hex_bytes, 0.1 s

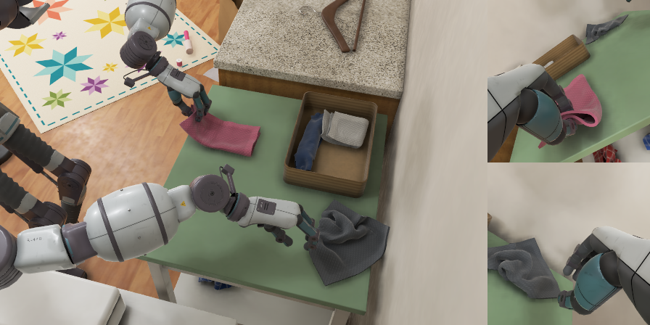R 120 967 591, 43 90 -10, 88 -44 -20, 30, tips 21 33 153, 30 83 155, 6 83 155. L -155 1007 1054, 20 98 -6, -94 21 26, 0, tips 22 -48 152, 29 -70 153, 6 -67 154. Camera 1079, 0 76 65, 100 1 0

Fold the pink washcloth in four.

800800800800800800BE380080080080080080080080080080D7977BD7B58167FAFFF80080080080080080080280E802
